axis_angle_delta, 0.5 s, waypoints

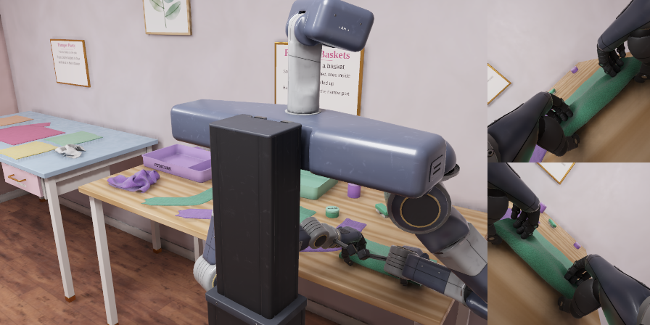R 460 -84 25, 40 4 -92, 90 18 40, 33, tips 15 23 124, 21 71 125, 4 71 125, -12 71 121, -28 74 109. L 457 76 26, 40 -4 -92, -90 17 -40, 34, tips 15 -23 124, 21 -72 126, 4 -71 125, -13 -72 122, -28 -73 109. Base. Camera -668 -458 751, 71 62 -32, 65 -76 -2

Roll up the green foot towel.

right position: 0.3 0.0 -0.1; rotation: -0.06 0.81 -0.59 0.1; gripper: 1.7; thumb: 0.0 0.9 0.0; index: 0.0 -1.0 0.0; middle: 0.0 -0.9 0.1; ring: 0.0 -0.9 0.1; little: 0.1 -1.0 0.0
left position: 0.4 0.1 -0.1; rotation: -0.11 0.99 -0.03 0.1; gripper: 1.5; thumb: 0.0 -0.9 0.0; index: 0.0 1.3 0.0; middle: 0.0 1.0 0.0; ring: 0.0 1.0 0.0; little: 0.0 1.0 0.0
base: 0.0 0.0 0.0
